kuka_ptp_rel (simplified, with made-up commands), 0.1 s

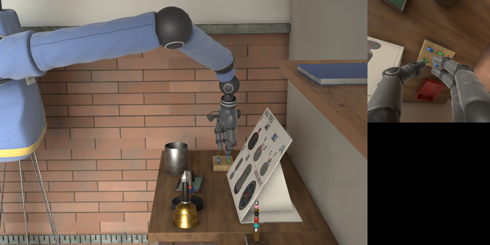R joints 103 13 -118 83 -54 19 62, 857 78 94, 0 22 -97, -21 95 22, 14, tips 0 -19 176, 15 18 178, -15 17 178. Torso joints 686. Base. Camera 496 -1908 721, 10 96 -25, 99 -10 -1

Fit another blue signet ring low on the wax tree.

PTP_REL {A1 -0.47, A2 -0.38, A3 0.48, A4 -0.54, A5 1.06, A6 -0.86, A7 -0.04}
